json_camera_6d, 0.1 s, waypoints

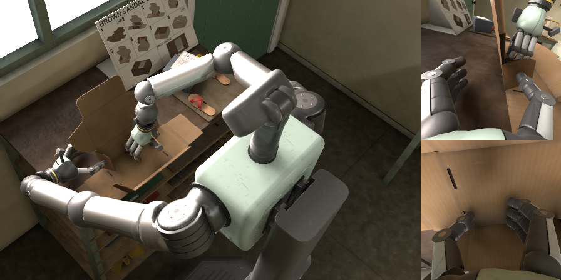R -248 30 1781, -17 53 83, -70 53 -48, 60, tips 0 -40 145, 23 38 146, 0 38 146, -23 38 146. L -420 54 1715, 68 -43 59, 72 51 -46, 92, tips 0 58 145, 23 -53 147, 0 -53 147, -23 -53 147. Base. Camera 2348, 8 -58 -81
{"right": {"position": [-0.248, 0.030, 1.781], "rotation": [0.696, 0.659, -0.284, -0.698, 0.530, -0.482], "gripper": 0.060, "thumb": [0.000, -0.040, 0.145], "index": [0.023, 0.038, 0.146], "middle": [0.000, 0.038, 0.146], "ring": [-0.023, 0.038, 0.146]}, "left": {"position": [-0.420, 0.054, 1.715], "rotation": [0.108, -0.744, -0.660, 0.723, 0.514, -0.461], "gripper": 0.092, "thumb": [0.000, 0.058, 0.145], "index": [0.023, -0.053, 0.147], "middle": [0.000, -0.053, 0.147], "ring": [-0.023, -0.053, 0.147]}, "base": [0.000, 0.000, 0.000]}

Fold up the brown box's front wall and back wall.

{"right": {"position": [-0.247, 0.037, 1.791], "rotation": [0.692, 0.668, -0.275, -0.702, 0.532, -0.474], "gripper": 0.060, "thumb": [0.000, -0.039, 0.146], "index": [0.023, 0.044, 0.148], "middle": [0.000, 0.038, 0.147], "ring": [-0.023, 0.038, 0.147]}, "left": {"position": [-0.413, 0.047, 1.722], "rotation": [0.106, -0.740, -0.665, 0.708, 0.525, -0.472], "gripper": 0.092, "thumb": [0.000, 0.057, 0.145], "index": [0.023, -0.053, 0.146], "middle": [0.000, -0.053, 0.146], "ring": [-0.023, -0.053, 0.146]}, "base": [0.000, 0.001, 0.000]}
